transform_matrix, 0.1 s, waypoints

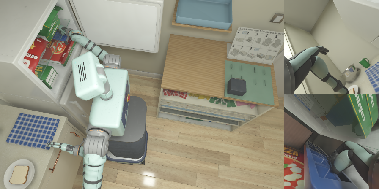R 508 -588 1223, 70 -23 -68, 53 -47 71, 0, tips 18 39 67, 15 41 105, 5 37 62. L 316 230 1114, 88 1 -47, -47 0 -88, 81, tips 13 26 94, 17 -104 94, 4 -104 95. Base. Camera -231 382 2250, 5 -44 -90, -100 -10 -1
right matrix: 0.483 0.531 0.697 0.508 0.851 -0.470 -0.232 -0.588 0.204 0.705 -0.679 1.223; gripper: 0.000; thumb: 0.018 0.039 0.067; index: 0.015 0.041 0.105; middle: 0.005 0.037 0.062
left matrix: 0.006 -0.471 0.882 0.316 -1.000 -0.002 0.005 0.230 -0.001 -0.882 -0.471 1.114; gripper: 0.081; thumb: 0.013 0.026 0.094; index: 0.017 -0.104 0.094; middle: 0.004 -0.104 0.095
base: 0.000 0.000 0.000

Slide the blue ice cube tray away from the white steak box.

right matrix: 0.479 0.519 0.708 0.495 0.854 -0.463 -0.239 -0.585 0.204 0.719 -0.665 1.218; thumb: 0.017 0.036 0.067; index: 0.015 0.040 0.105
left matrix: 0.000 -0.469 0.883 0.316 -1.000 0.002 0.002 0.229 -0.003 -0.883 -0.469 1.114
